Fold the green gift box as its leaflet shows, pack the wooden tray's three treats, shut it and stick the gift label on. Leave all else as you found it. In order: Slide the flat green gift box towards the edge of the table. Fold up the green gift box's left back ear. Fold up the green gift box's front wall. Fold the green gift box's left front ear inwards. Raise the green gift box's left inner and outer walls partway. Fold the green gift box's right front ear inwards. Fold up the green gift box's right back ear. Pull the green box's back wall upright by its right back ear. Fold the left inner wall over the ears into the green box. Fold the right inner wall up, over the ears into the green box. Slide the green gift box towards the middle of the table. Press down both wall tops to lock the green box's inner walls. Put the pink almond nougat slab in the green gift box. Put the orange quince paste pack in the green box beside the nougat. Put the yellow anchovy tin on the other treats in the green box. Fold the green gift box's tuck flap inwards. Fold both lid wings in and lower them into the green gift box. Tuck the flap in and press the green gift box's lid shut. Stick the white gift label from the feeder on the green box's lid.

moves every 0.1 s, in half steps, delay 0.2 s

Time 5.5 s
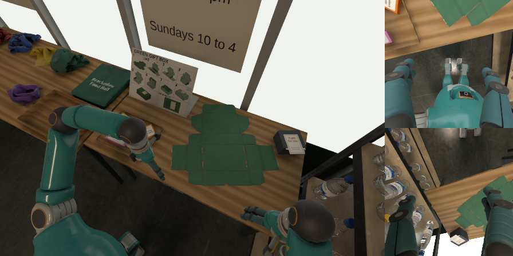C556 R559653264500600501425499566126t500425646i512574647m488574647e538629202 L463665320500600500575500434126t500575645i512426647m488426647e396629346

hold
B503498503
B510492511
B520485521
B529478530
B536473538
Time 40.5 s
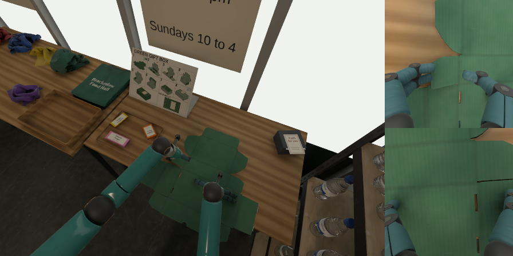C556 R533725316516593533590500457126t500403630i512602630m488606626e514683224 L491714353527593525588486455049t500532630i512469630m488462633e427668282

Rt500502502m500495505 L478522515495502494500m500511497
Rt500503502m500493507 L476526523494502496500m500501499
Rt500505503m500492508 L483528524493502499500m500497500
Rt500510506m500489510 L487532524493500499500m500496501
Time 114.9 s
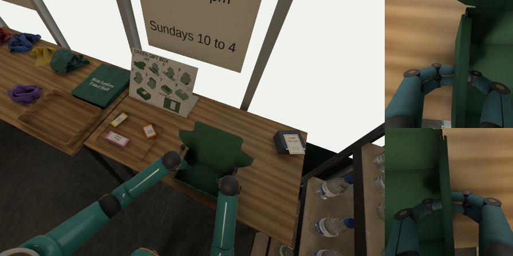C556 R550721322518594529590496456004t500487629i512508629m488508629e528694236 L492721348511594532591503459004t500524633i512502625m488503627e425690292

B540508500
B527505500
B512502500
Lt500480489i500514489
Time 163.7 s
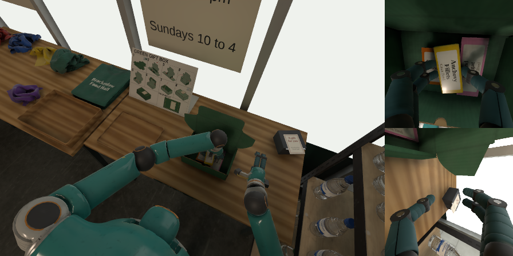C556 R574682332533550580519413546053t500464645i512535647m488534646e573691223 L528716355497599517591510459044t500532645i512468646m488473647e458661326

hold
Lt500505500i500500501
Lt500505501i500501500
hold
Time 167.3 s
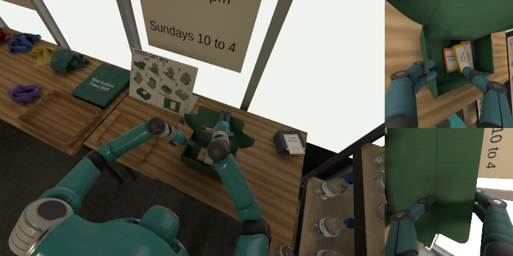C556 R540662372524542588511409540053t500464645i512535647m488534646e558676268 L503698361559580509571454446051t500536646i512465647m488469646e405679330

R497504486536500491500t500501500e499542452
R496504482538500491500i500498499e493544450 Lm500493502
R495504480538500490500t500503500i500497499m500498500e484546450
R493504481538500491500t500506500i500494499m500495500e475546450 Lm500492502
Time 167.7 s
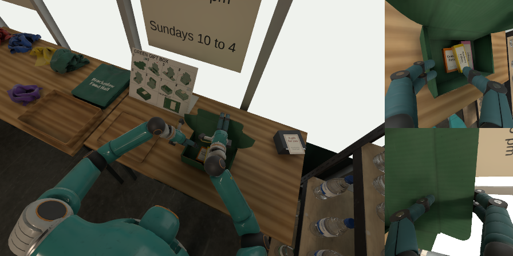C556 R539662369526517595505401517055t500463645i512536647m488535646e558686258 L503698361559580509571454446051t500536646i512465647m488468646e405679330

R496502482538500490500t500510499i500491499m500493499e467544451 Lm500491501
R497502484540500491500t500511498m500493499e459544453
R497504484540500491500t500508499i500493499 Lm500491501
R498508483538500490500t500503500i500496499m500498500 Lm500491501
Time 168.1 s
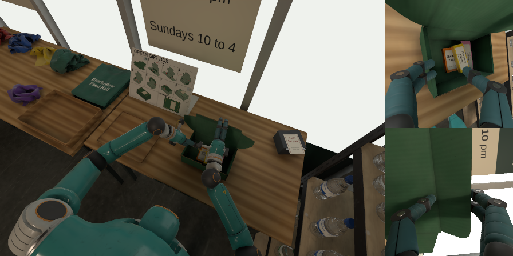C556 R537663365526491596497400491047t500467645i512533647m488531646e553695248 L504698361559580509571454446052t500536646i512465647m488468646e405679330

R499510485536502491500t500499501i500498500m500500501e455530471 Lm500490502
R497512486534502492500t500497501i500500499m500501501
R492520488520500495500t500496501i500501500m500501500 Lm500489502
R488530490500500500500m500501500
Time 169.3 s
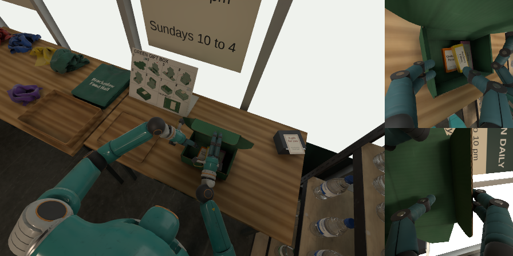C556 R532676355525484595496401485056t500465645i512538647m488538647e539707232 L504698361559580509570454446052t500536646i512465647m488466646e405679330

R502522499476500505500i500493499m500493499
R503514501488500503500i500493499m500492499
Lm500488501
Rm500492499
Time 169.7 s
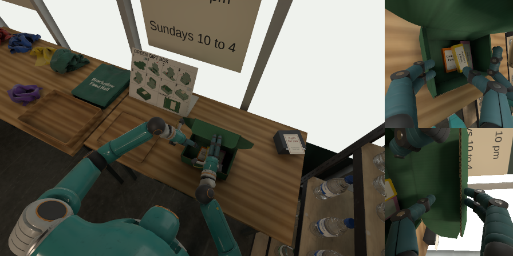C556 R532681354526503597500400503054t500465645i512536646m488537646e544705234 L504697361559580509571454446052t500536646i512465647m488466646e405679330

Ri500495500
R498486492496500502500
R490456474494500501500m500493500 Lm500487502
R481448452488500503500m500494500
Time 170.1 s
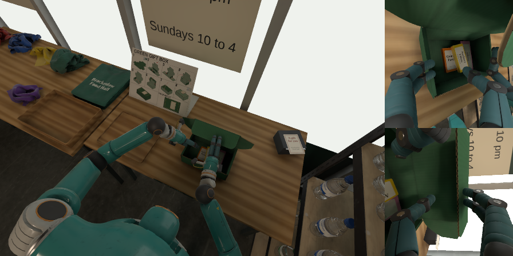C556 R532681354526504597501400504052t500465645i512533646m488535646e545705234 L504697361559580509570454446052t500536646i512465647m488466646e405679330

R471466432484500508500
R484488436488502521500i500500499m500498500e488508479 L500492500502500499500
R510498462499504538500i500503500m500502500 L500464500508498498500
R531504482506506548500i500504500m500504500 L498450501519496493500m500490500
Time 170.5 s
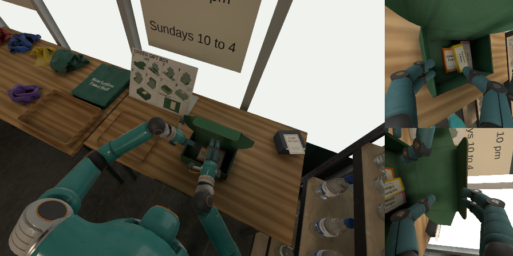C556 R528673342525514596506401512048t500465645i512530646m488529646e545705233 L504697360559580509571454446053t500536646i512465647m488465647e405679330

R538508490508506552500m500505500 L496458500527496491500m500505499
R540508491508506554500 L493472499531494491500m500510499
R545510491508506554500 L491476500535494490500m500510499
R545514491508506552500e491508473 L489480501534494488500
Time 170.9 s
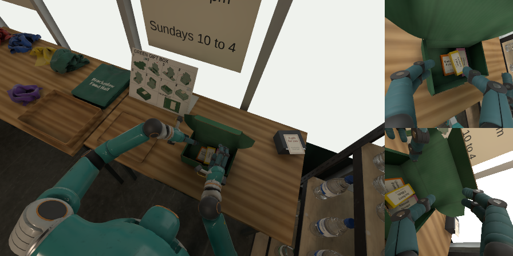C556 R534673338523519595541409508051t500465645i512533646m488533646e541707227 L503688361562575523570460441057t500536646i512465647m488457648e403678330

R544514494508506552500e493506477 L486484503532494489500
R544512494508506552500e490506480 L482486504533494490500
R541510493509506551500e488506484 L481488507533494490500
R539512494509506551500e487506486 L479492508533494490500
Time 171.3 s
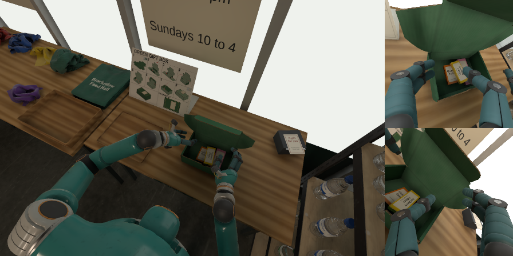C556 R544676337519521596573432500052t500465645i512534646m488534646e539709222 L500683362566561543570469436053t500536646i512465647m488465647e397682326

R540512496508506552500e487504491 L475494508533494490500
R540510496508506552500e488502493 L473494509535496490500
R538510497508506552500e488502495 L471498510535496490500
R538512497508506552500e490502498 L469502513533494490500
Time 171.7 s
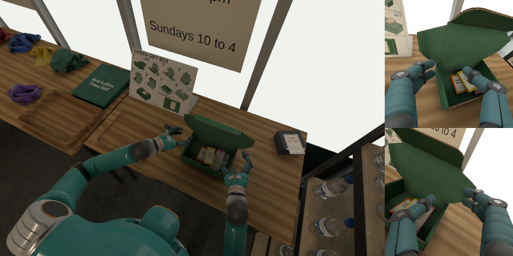C556 R552678335515521597593465493052t500465645i512534646m488534646e537710219 L496681364568543559571481433053t500536646i512465647m488465647e390686320

R538510497508506552500 L467502514533494490500
R529508499505506538500 L474502510525496492500
R513502500503502516500
hold
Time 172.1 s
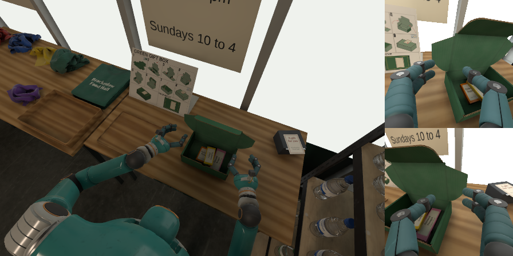C556 R561680334511520597599503488052t500465645i512534646m488534646e535710219 L489680367568523570573493432053t500536646i512465647m488465647e382692309

hold
L500502500
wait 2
R498504501 L500502500
hold
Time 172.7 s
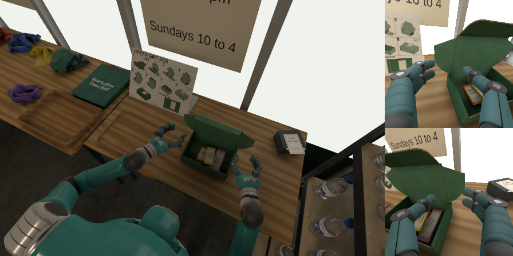C556 R561680334511519597599507488052t500465645i512534646m488534646e534710219 L488680367568520571573493432053t500536646i512465647m488465647e380693306

hold
hold
Re516498492
Re540492482
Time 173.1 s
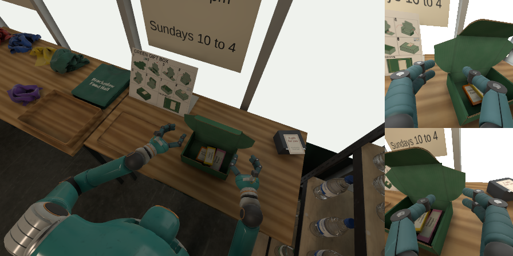C556 R561680335511520597599507487052t500465645i512534646m488534646e534710219 L488680367568520571573493432053t500536646i512465647m488465647e380693306

Re557488476
Re562484476
R502502499e561480479
Re560478482
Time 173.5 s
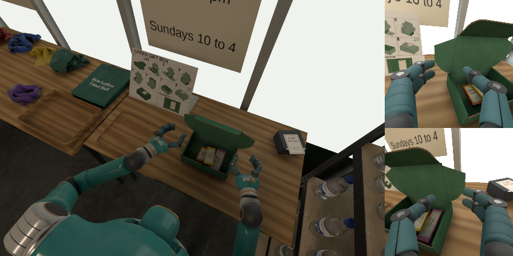C556 R561680335511519597599506487052t500465645i512534646m488534646e541709216 L488680367568520571573493432053t500536646i512465647m488465647e380693306

R507504510498498501500e560474491 L502502513500502500500
R522508527499492503500e563470505 L504506536499508498500
R533508540501486502500e565464515 L508504552501512497500
R537510544501486502500e564460518 L511508555499514498500
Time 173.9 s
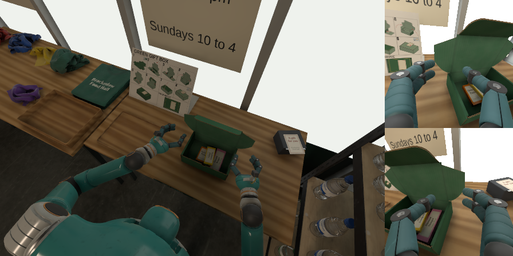C556 R562681335511520597599507488052t500465645i512534646m488534646e554704213 L488681368568520570573493432053t500536646i512465647m488465647e380693307

R536502542501490502500e554462525 L515500553499512498500
R533500544501494502500 L517498552499506498500
R524502549500496500500 L522502549
R519498553500498500500 L526498548500502500500e527478536
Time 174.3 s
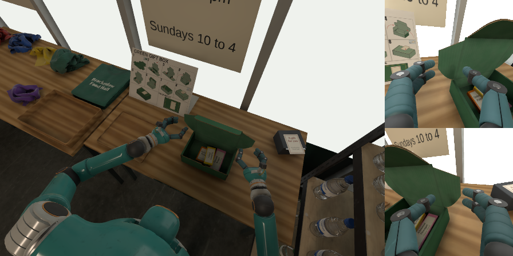C556 R569681344502519598600508497052t500465645i512534646m488534646e567696217 L491681379574519564566492425053t500536646i512465647m488465647e379685315

R503500547500500500500 L529498532500500500500
R479502535499504498500 L534502506500494500500
R463502520499508498500 L537506484501492502500
R465502510499510498500 L531504481501490502500
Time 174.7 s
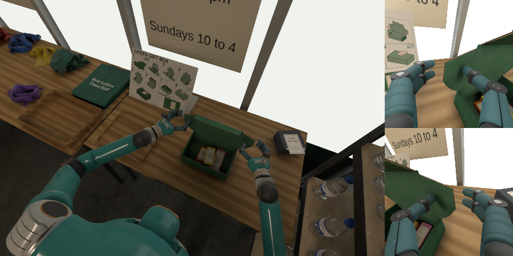C556 R573681355500519598600509499052t500465645i512534646m488534646e570692226 L496681389575519563565492425053t500536646i512465647m488465647e384682322

R473502504499514498500 L522502485502486504500
R482504500498522496500 L512504488502480504500e544534476
R487502495497528495500 L505504487503472505500e550536471
R488502493496532493500 L501504484503468505500m500503500
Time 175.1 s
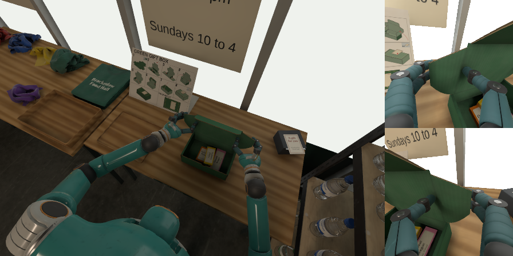C556 R566682358507520598599507491052t500465645i512534646m488535646e559698232 L503682386570520569571493430053t500536646i512465647m488464647e394689319

R488502495498536492500 L501504484503464505500
R491502495498538492500m500497500 L502506486503464505500m500504499
R488502495496538493500i500500501e399508530 L505506487504464507500m500505499e569522468
R487502495496536493500m500497501 L505506487502464508500e570514475
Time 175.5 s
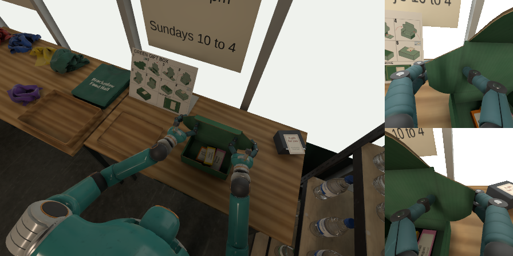C556 R564683356530520593595502469053t500465645i512534646m488536646e540705236 L503682384552520583585498448054t500536646i512465647m488463647e406697311

R482502495497530495500 L506504481503470505500e559510475
R478502491498518496500t500499501m500497500 L508504476501482502500
R472500489499508498500 L510502471500492500500m500504500
R466498490i500500499e491502491 L515502468
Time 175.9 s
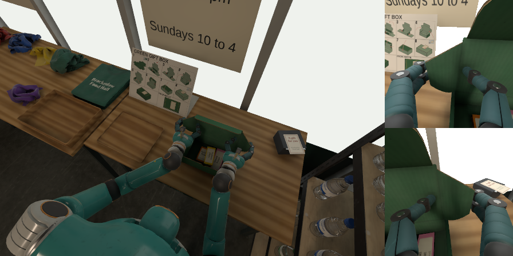C556 R562684355552521583585497447052t500465645i512535647m488535647e520706241 L503683381529521593595503470053t500536646i512465647m488465647e420700305

R463498493e505504491 L517500467
R465500497t500501499e504502494 L521500470500502500500m500505499
R473502500m500497499e501502497 L518502478
R485500501
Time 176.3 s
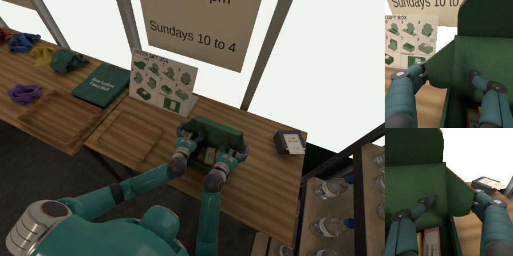C556 R556684353555520581583496444054t500464646i512535646m488535647e517707240 L505683375526520594596503473053t500536646i512465647m488465647e424702302

Rm500496499
hold
Rm500496499
R500498496501496502500t500508500i500492500m500499499 L498500496500502500500t500491500i500509500m500501500
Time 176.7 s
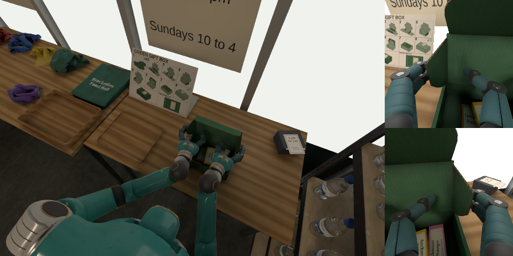C556 R552684353555520581583496444053t500465645i512535646m488535647e517707240 L508683372526520594596503472053t500536646i512465647m488465646e425702301

R501496488501492502500t500512500i500488500m500499500 L494496492499506498500t500488500i500512500m500500501
R501494484501490502500t500512500i500501500m500500501 L492494488499510498500t500488500i500504500
R499494485501490502500t500505500i500499500m500499500 L494494487499512498500t500500499m500501500
R497496490501490502500t500503498i500494498m500494499 L496496491499512498500t500500499i500503499m500504499
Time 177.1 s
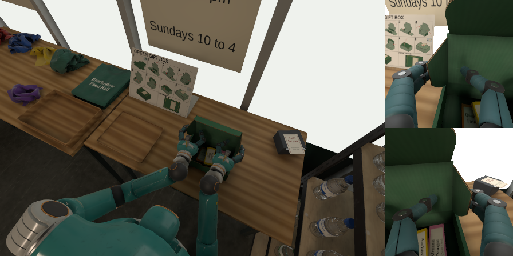C556 R552684352553521582584497446045t500471645i512532647m488535646e518707238 L507683371528521594595503470044t500529646i512469647m488466647e424702301

R497498495501488502500t500513494i500483496m500484496 L496498495499510498500t500497498i500507498m500506499
R498498496501488502500t500523489i500475493m500476494 L498498496499510498500t500494498i500508498m500507499
R501500497501488502500t500521490i500478493m500479494 L500498496499512498500t500493498i500509498m500508499
R499500498501490502500t500518492i500479493m500481494 L499498498499512498500t500495499i500509498
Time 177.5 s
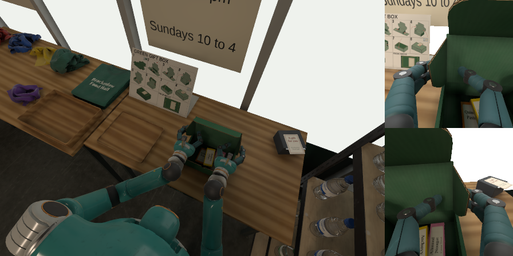C556 R552683349546521586588499453032t500480643i512528646m488530646e522708235 L506682369536521591593501463039t500525645i512470647m488467646e419703301

R499500498501490502500t500511497i500483495m500486496 L499500498499510498500t500496500i500508499m500506499e477494511
R497500499501490502500t500506500i500487497m500491499 L500500500499508498500t500497500i500507499m500505499
Rt500503501i500490498m500493500 Lt500497500i500507499m500504500
Rt500500501i500493498m500496499 Lt500497500i500507499m500504500
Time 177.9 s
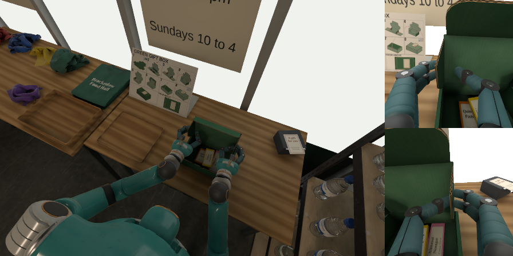C556 R552683349539521590592501461000t500498637i512514643m488514642e528709233 L506682369544521587589500455026t500518643i512475646m488474646e414702302

Rt500497502i500496499m500499500 Lt500497500i500507499m500504500
Rt500495503i500498500m500502501 Lt500497500i500507499
Rt500498501m500501500 Lt500496499i500508498m500504499
Rt500501500i500495498m500498499 Lt500493497i500510497m500506498
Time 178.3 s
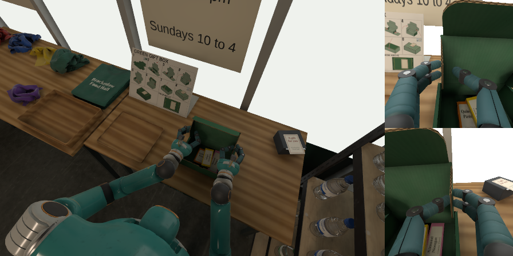C556 R552682349536521591593501463001t500496640i512514645m488514644e529708232 L506682369546521586589499454019t500515643i512479646m488478645e413702303

Rm500497499 Lm500506498
Rt500504499i500492498m500494499 Lt500494498i500510497m500506498
Li500509498m500505500
Rt500504499i500492498 Lt500497500i500508498m500504500
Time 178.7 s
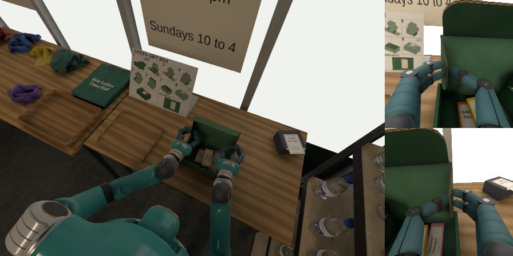C556 R552682349536521591593501463001t500495641i512513645m488514644e529708232 L506682369546521587589499454007t500508641i512484645m488484644e413702303

Rt500505499m500495499 Lt500497500i500508498m500504500
Ri500492497 Lt500496499i500509497m500504499
R497502495t500506498i500491497m500494498 L497504495t500495499m500504499
R492510484498500501500 L494512483i500510497m500504499
R488518475i500490497 L489520472498500501500t500495498m500505499
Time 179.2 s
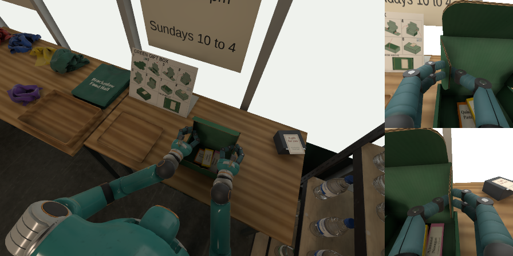C556 R552682349536521591593501463000t500496642i512512645m488512645e529709232 L506682369546521587589499454001t500506641i512486645m488487644e413702303

R487524473496500502500t500506497m500493498 L488524470496500502500t500495498
R488528475e491508469 L490528474t500494497i500511497
R489532477496500502500t500507497e493508468 L490532476496502502500
R489536478 L491536478495502503500t500493497
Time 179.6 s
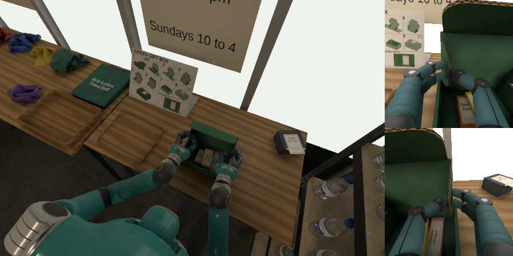C556 R550685344536522591593501463000t500496642i512511645m488512645e527710227 L504685364545522586589499454001t500505642i512487645m488488644e411704299

R491538482495500503500i500491497 L493538481e483508484
R493538486 L495538485496500502500e485506483
R494540487496500502500 L496540487497500504500t500492496e487506482
R495536489496500502500 L498534487i500511497e490504485
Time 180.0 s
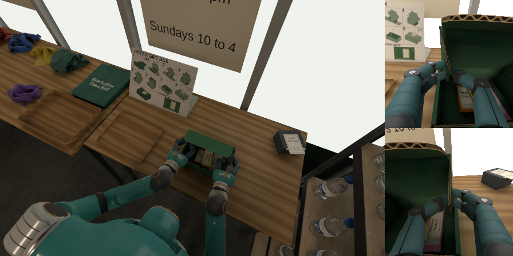C556 R547691339536523590593501462000t500496643i512511645m488512645e524711220 L501691359546524586588498453000t500506643i512487645m488490644e407706294

L499522494496502502500
R498510501 Lt500491496
hold
hold
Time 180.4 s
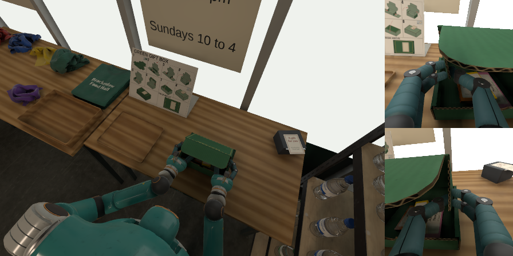C556 R546697337536525590593502462000t500495643i512511645m488511645e522712216 L500697357545525586589498454000t500506643i512487646m488490644e405707291

Rt500506496i500494498m500496498
R501504502t500502499i500498500m500499500
Rt500499500i500501500m500501500
Rt500498500i500502500m500502500
Rt500497500i500503500m500503500
Rt500495500i500503500m500504500
Rt500483502i500513500m500514500
